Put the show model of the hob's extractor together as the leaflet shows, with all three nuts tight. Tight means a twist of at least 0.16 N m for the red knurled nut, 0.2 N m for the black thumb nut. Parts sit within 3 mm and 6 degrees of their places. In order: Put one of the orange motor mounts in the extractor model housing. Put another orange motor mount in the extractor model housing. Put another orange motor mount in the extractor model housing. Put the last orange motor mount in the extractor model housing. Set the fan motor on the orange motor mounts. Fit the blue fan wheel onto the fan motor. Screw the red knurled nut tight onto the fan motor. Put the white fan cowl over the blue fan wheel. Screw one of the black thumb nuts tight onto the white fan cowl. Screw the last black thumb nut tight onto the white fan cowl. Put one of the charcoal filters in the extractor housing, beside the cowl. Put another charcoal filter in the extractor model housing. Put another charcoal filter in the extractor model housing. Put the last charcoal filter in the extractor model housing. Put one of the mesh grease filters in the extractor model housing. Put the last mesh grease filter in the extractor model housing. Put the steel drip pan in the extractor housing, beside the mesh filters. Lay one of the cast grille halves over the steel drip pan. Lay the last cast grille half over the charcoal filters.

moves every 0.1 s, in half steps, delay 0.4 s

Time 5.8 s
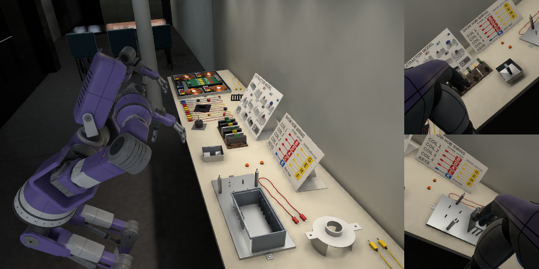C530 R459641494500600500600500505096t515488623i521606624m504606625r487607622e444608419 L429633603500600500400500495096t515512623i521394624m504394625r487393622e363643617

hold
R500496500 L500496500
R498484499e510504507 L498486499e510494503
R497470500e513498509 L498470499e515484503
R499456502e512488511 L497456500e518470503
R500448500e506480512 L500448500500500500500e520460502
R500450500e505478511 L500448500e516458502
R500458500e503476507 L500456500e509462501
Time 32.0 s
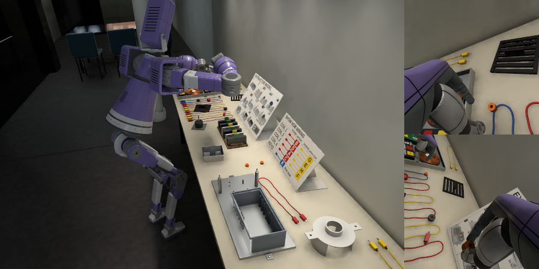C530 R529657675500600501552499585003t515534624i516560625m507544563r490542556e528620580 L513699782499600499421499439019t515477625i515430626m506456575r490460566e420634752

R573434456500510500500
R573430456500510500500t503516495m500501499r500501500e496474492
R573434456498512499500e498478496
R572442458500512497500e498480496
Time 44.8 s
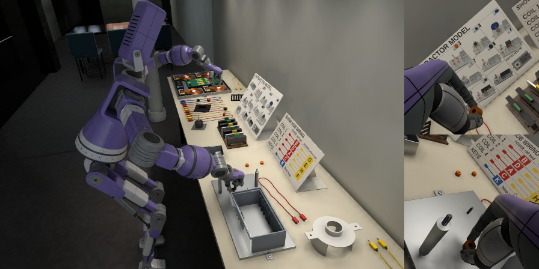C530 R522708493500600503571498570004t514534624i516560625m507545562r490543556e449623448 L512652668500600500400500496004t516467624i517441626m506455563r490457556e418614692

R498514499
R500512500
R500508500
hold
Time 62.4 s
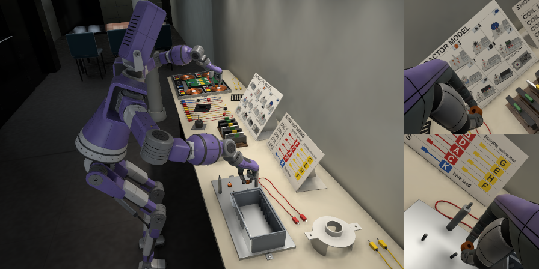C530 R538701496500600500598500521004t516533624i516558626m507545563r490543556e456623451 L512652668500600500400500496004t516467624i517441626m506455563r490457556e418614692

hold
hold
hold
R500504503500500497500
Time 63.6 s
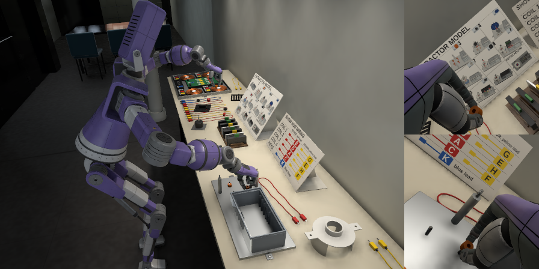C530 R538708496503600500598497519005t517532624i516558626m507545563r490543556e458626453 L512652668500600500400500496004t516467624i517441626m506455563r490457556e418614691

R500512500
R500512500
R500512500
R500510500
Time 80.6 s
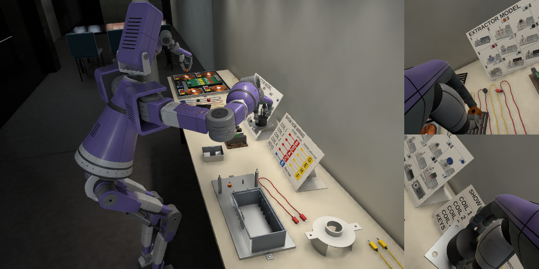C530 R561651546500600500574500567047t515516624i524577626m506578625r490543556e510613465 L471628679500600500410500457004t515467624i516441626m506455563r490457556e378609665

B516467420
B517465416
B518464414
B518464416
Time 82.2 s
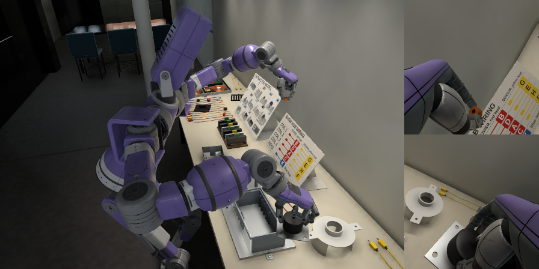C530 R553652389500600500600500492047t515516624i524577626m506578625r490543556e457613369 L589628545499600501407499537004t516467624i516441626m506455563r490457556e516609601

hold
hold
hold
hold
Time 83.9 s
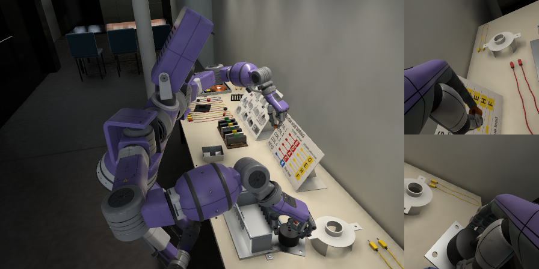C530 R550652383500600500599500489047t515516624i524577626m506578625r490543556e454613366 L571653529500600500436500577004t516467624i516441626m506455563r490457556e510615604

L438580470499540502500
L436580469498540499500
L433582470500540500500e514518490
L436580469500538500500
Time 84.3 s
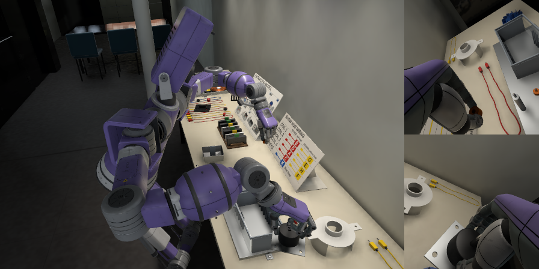C530 R550652383500600500599500489047t515516624i524577626m506578625r490543556e454613366 L559668523500600500460500592004t516467624i516441626m506455563r490457556e507618606

L438580470500538500500
L444580475500536500500
L458574480500534500500
L475562487500528500500
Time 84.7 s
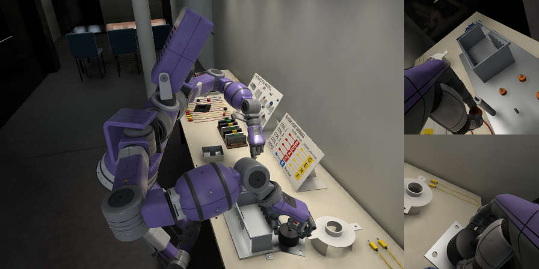C530 R550652383500600500599500489047t515516624i524577626m506578625r490543556e454613366 L545685517500600500488500599004t516467624i516441626m506455563r490457556e509622605

L489542495499518502500
L496522499
L499508502500502500500t500484495
hold
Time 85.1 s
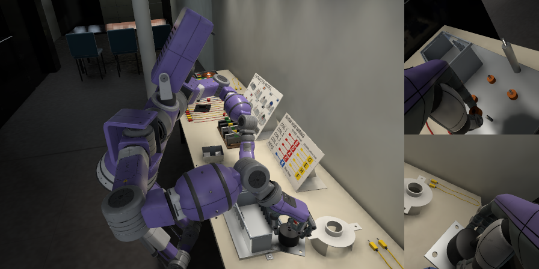C530 R550652383500600500599500489047t515516624i524577626m506578625r490543556e454613366 L535701512500600500513500599004t516467624i516441626m506455563r490457556e513628601

hold
hold
L502504501498500499500
L502508501497500500500
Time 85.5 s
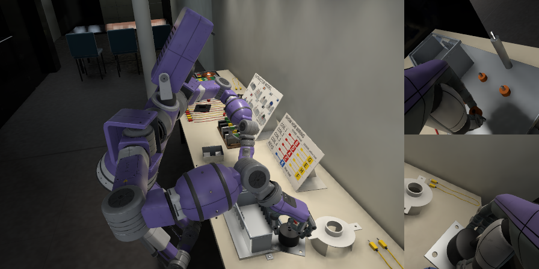C530 R550652383500600500599500489047t515516624i524577626m506578625r490543556e454613366 L534705512499600500518500598004t516467624i516441625m506455563r490457556e515631599

L502512501496500502500
L502512501
L500512500
L500512500
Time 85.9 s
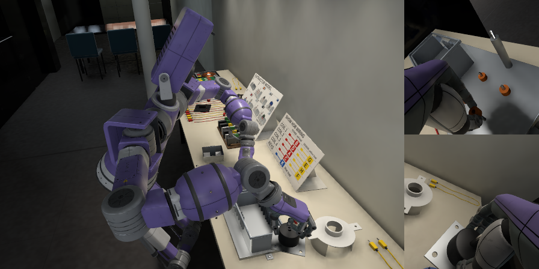C530 R550652383500600500599500489047t515516624i524577626m506578625r490543556e454613366 L535706512500600499518501598004t515467624i516441625m506455563r490457556e515631599

L499514502
L499512502
L499512502
L500514500t503484495
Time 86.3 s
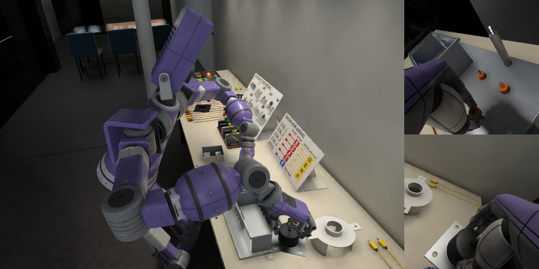C530 R550652383500600500599500489047t515516624i524577626m506578625r490543556e454613366 L535708512499600498519503598004t515467624i516441626m506455563r490457556e515632598

L502514501
L500512503
L499510502
hold
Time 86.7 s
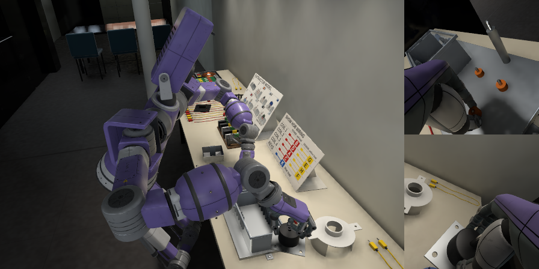C530 R550652383500600500599500489047t515516624i524577626m506578625r490543556e454613366 L535710512499600498518503598004t514467624i516441626m506455563r490457556e515634598

hold
hold
Lt501487496i502513495
Lt501496499i501505499
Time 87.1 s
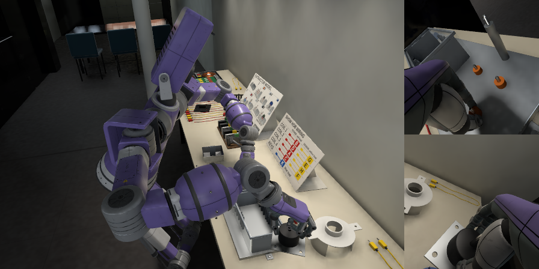C530 R550652383500600500599500489047t515516624i524577626m506578625r490543556e454613366 L535713512499600498518503598005t516467624i516441626m506455563r490457556e515635597

Lt500501500i500499500
Lt500502500
Lt500502500i500499500
Rt502518497i498489498m500493499 Lt500502500i500499500
Lt500505500i499494499m500500502r500501502
Lt500506500i499492499r500501505
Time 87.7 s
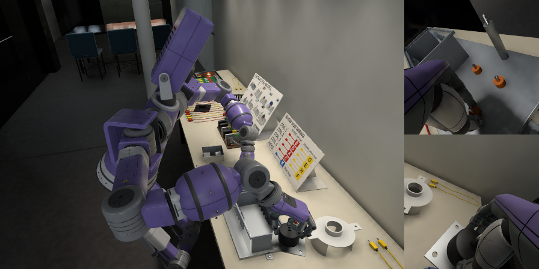C530 R550652383500600500599500489047t515516624i524577626m506578625r490543556e454613366 L535713512499600498518502598007t515469624i515439626m506455563r490457556e515635597

Li500494499m500501507r500501505
Li500498500m500501504r500501505
R499498504 L500496500m500501506r500501505
R496502519500498500500 L502480501m500500505r500501504
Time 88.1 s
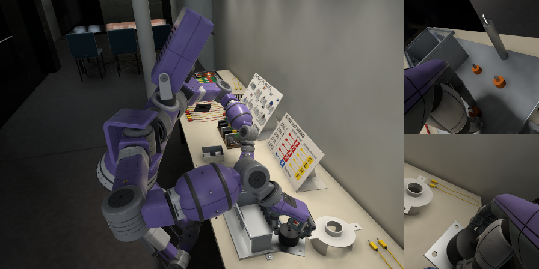C530 R550652383500600500599500489047t515516624i523577626m506578626r490543556e454613366 L535713512499600498518502598013t515472624i515435625m506455564r490457557e515635597

R493508541500494500500 L505460503500498500500t500499500i500501500m500500505r500501503
R487516570500492500500 L522442511500488500500m500500502
R482524590500490500500 L541430519500476500500m500500501
R480530604500488500500 L552420527500468500500
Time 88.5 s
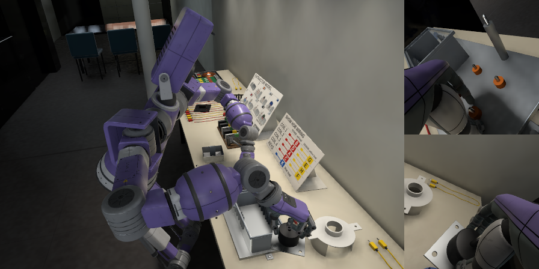C530 R550652384500600500599500489047t515516625i523577626m506578626r490543556e454613366 L535712512499600498518502598017t515476624i515431625m506457570r490459564e515635597

R480530608500486500500 L555412529500464500500
R481528609500486500500e537504507 L556408528500462500500
R481528609502486501500 L553408525502462501500
R481528607502486501500 L550408526502462501500
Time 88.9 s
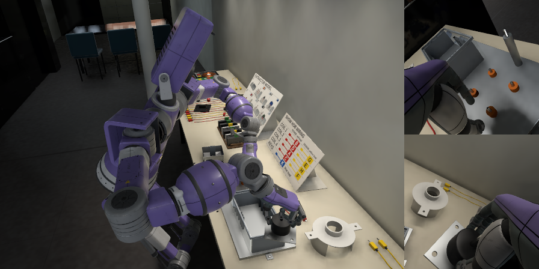C530 R547656399500600500600500495047t515516625i523577626m506578626r490543556e455614367 L540700515499600498508502600016t515475624i515431625m507457573r490460566e513630600

R478532610502486501500 L552406527500462500500
R481528607500486500500 L552410527500462500500
R480528608500486500500e574522530 L556408528500462500500
R481528607500488500500e577522537 L556412528502462501500e507478500
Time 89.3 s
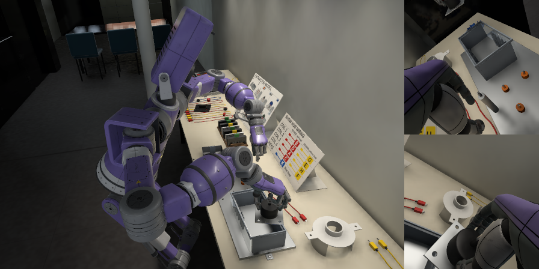C530 R543662421500600500600500505047t516516625i523577626m506578626r490543556e462616368 L551681520499600498481502598016t515475624i515431625m507457574r490460566e509622605

R480530608500490500500e582526546 L556412528502462501500
R480530608501490498500t500518496m501493498e583532556 L558412529500462500500
R480532608500488500500e582536563 L560414530500462500500
R481528607500488500500e580534574 L561414531503462500500
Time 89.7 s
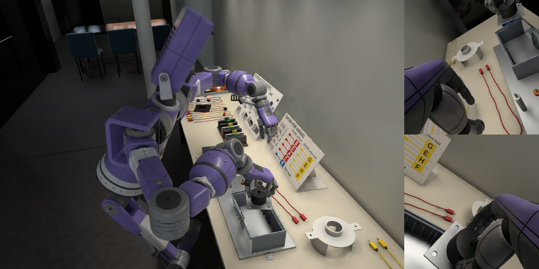C530 R539669443500600500599500514047t516516625i523577626m506578626r490543556e475621372 L562663526500600498456502590016t515475624i515431625m507457574r490460566e507617606

R480528608500488500500e575536580 L562412530503462500500
R480528608500490500500e569536586 L562416530501462498500
R480530608502490501500e562536593 L560420530501462498500
R480534608500488500500e552536596 L552440527500464500500
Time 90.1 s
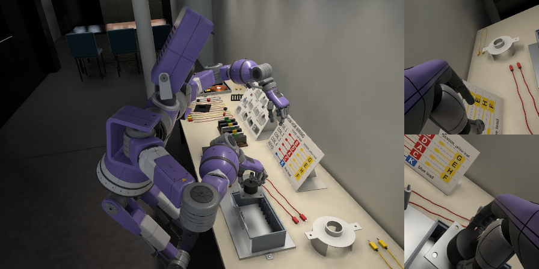C530 R535676465500600499598500522047t515516624i523577626m507578625r490543556e492627383 L574645532499600498433501574016t515475624i515431625m507457574r490460566e509614605

R482540598501488498500e537538590 L539468521502468501500
R483556579501488498500e521540571 L524496512503476500500
R488568555500488500500t502518497i499490498e504542547 L509516504501484498500
R494562530e494534523 L502516501501492498500
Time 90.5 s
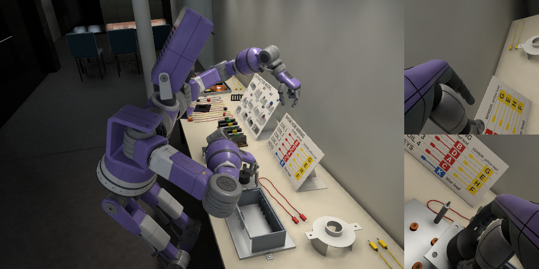C530 R531682487500600500596500529047t514516624i524577626m507578625r490543556e507635401 L587628538500600499416500554016t515475624i515431625m507457574r490460566e517610600

R496546512503494500500e491522506
R500524500
hold
R501496498500500500500
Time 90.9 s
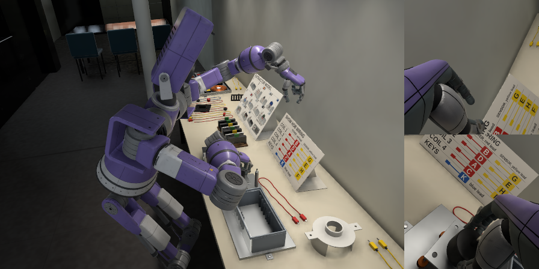C530 R529695502500600499593500537047t514516624i524577625m507578625r490543556e512643416 L591627540500600499408500540016t515475624i515431625m507457574r490460566e520609597

R500496500
R500498500
R498502499498502499500
R498506499498504496500
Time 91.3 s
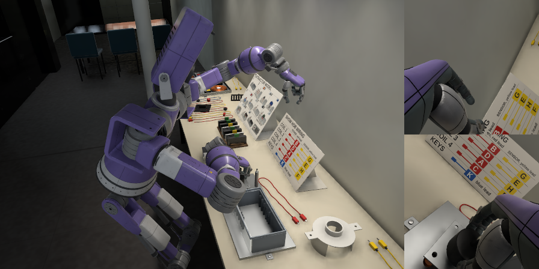C530 R529699503500600500592500538047t515516624i524577625m507578625r490543556e511646417 L591628540500600500408500539016t515475624i515431625m507457574r490460566e519609598

R498508499t503518497m499493498
R498510499
R498510499
R500510500
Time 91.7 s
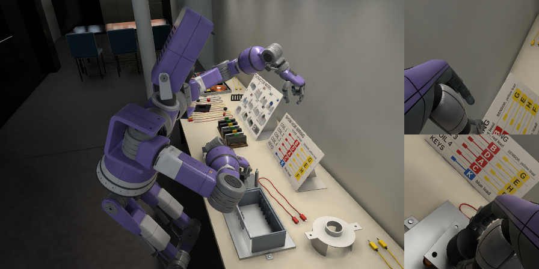C530 R528700502501600499593499538047t515516624i524577625m507578625r490543556e511646417 L591628540500600500408500539016t515475624i515431625m507457574r490460566e519609598

R500510500
R500510500
R498508499
R498504499
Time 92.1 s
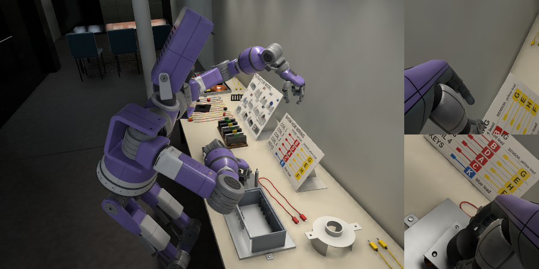C530 R528702502502600499593498537047t516516624i524577625m506577625r490543556e510648418 L591628540500600500408500539016t515475624i515431625m507457574r490460566e519609598

hold
hold
R500502500t501513498i499493499m500495499
Rt500504500i500498500m500498500
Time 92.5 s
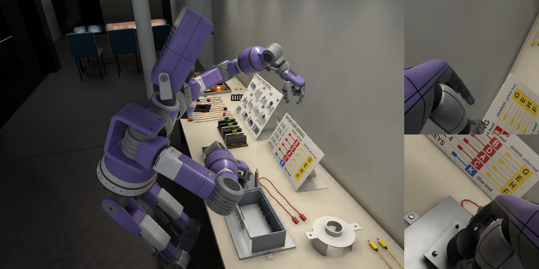C530 R528705502502600499593498537047t516516624i524577625m506578625r490543556e509649418 L591628540500600500408500539016t515475624i515431625m507457574r490460566e519609598

Rt500499500i500501500m500501500
Rt500499500i500501500m500501500
Rt500498500i500502500m500502500
Rt500498500i500502500m500502500
Rt500494500i500506500m500506500r500499502
Rt500494500r500499505
Rr500497506
Rr500498506
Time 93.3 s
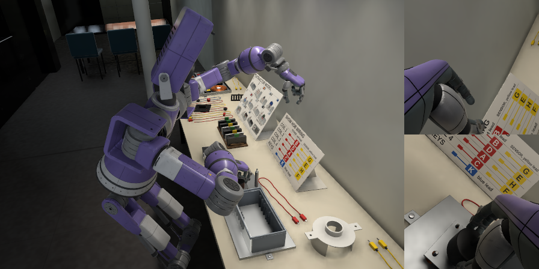C530 R528705502502600499593498537052t515514624i524580625m506580625r490543556e509649418 L591628540500600500408500539016t515475624i515431625m507457574r490460566e519609598

R500496500r500499505
R500484500
R500472500
R500458500r500500501e512476501
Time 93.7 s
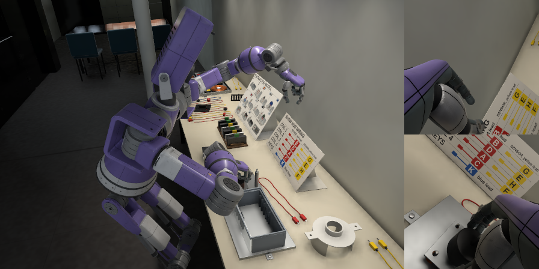C530 R528705502502600499593498537063t515508624i524585625m506585625r490540561e509649418 L591628540500600500408500539016t515475624i515431625m507457574r490460566e519609598

R500452500e514472500
R500458500e512476501
R500474500
R500486500
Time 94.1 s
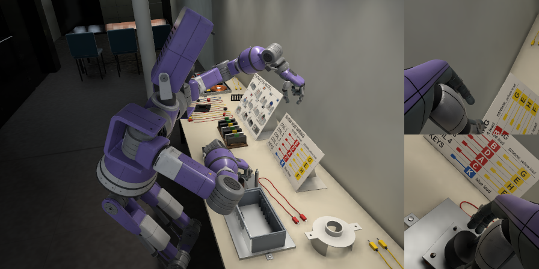C530 R528701502502600499593498537063t515507624i524585625m506585625r490540565e510648418 L591628540500600500408500539016t515475624i515431625m507457574r490460566e519609598

hold
hold
hold
Ri499502500m500499500
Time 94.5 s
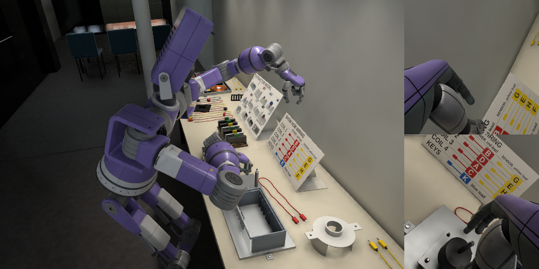C530 R528694502502600499593498537063t515507624i524585625m506585625r490540566e512644418 L591628540500600500408500539016t515475624i515431625m507457574r490460566e519609598

Rt499495501i497507501m499485494
Rt500488500i495514500m499467478
Rt500484499i494516498m500464461
Rt500486498i494512497m501477460
Ri496506498m501491473
hold
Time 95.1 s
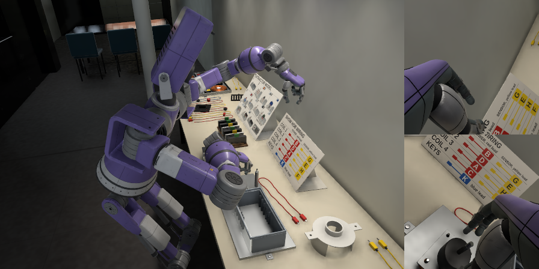C530 R528694502502600499593498537064t515504625i522591626m505575621r490540566e512644418 L591628540500600500408500539016t515475624i515431625m507457574r490460566e519609598

hold
Rm500500499
hold
R501500498t500502501i500492502
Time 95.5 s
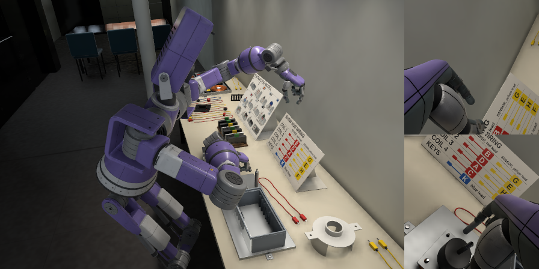C530 R528694502502600499593498537072t515488623i515606623m506544576r490540566e512644418 L591628540500600500408500539016t515475624i515431625m507457574r490460566e519609598

R502494484t500508501i500486502
R503486461t500512501i500483501
R505478430t500514501i500487500
R507476407i500488500e463464407
R508480393499502502500i500487500e448458394
R508484385t500503498i500490500e433456391
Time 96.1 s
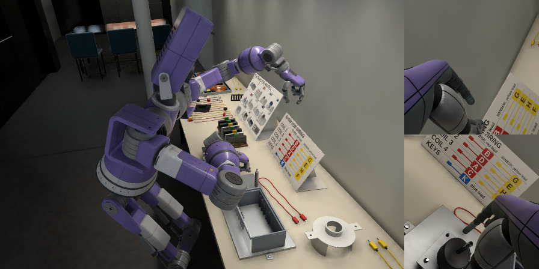C530 R528693501502600499593498537066t515490623i515598625m506543575r490540566e512643417 L591628540500600500408500539016t515475624i515431625m507457574r490460566e519609598

R508492385t500508499i500495500e418462398
R509496384t500511500i500498500e407462402
R509498384502500501500t500512500e399462414
R509500384t500502500i500495500e397462427
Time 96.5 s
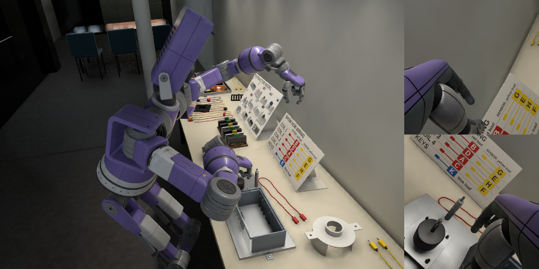C530 R530689484502600499593499536042t515504625i515580625m506543575r490540566e504637399 L591628540500600500408500539016t515475624i515431625m507457574r490460566e519609598

R509500381t500499500i500499500e395464440
R509500384499502502500t500503500e402466452
R510500382t500508499i500495499m500500499r500500499e406468463
R511500385t500502500i500501500m500501500r500501500e415474474
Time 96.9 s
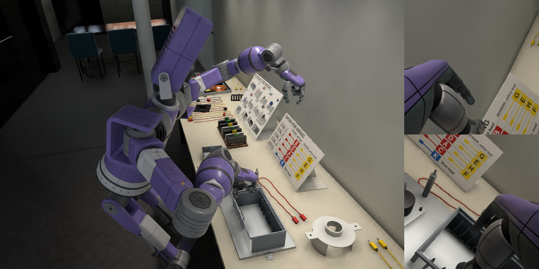C530 R531688461501600499593499536029t515515624i515575625m506543574r490540566e486629380 L591628540500600500408500539016t515475624i515431625m507457574r490460566e519609598

R510500382t500501500m500501500e421476480
R509500381m500500501r500500501e430480487
R507500383e440484492
R509500384500502500500e450484494
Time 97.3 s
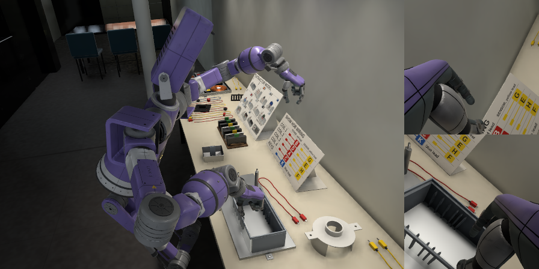C530 R533688437501600499593500536024t515519624i515572625m506543574r490540566e466622369 L591628540500600500408500539016t515475624i515431625m507457574r490460566e519609598

R509500387
R509500387
R509502381
R508508385499500502500
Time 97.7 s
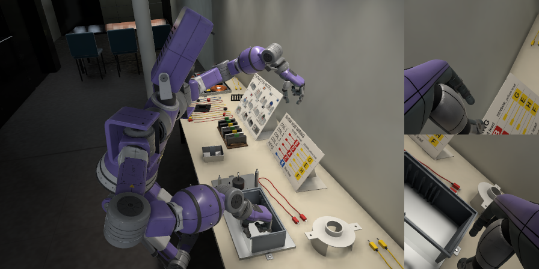C530 R535688413501600499594500535025t515519624i515574625m506544575r490540566e451618366 L591628540500600500408500539016t515475624i515431625m507457574r490460566e519609598

R507532404
R506554426
R502562455500500500500
R501548481
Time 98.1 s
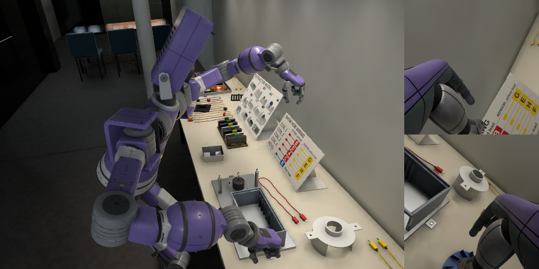C530 R537688389501600500594499534024t515520624i515574625m506544575r490540566e445617366 L591628540500600500408500539016t515475624i515431625m507457574r490460566e519609598

R500528497
R500510500
R500502500
hold
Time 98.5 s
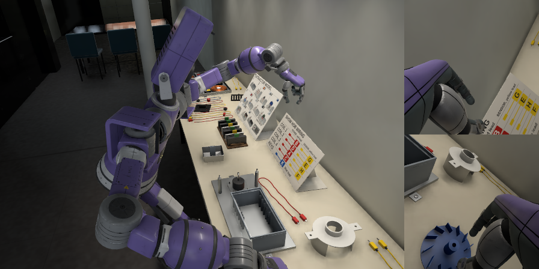C530 R538696373500600500594500534024t515520624i515574625m506544575r490540566e448619366 L591628540500600500408500539016t515475624i515431625m507457574r490460566e519609598

hold
hold
R507508510
R514518518
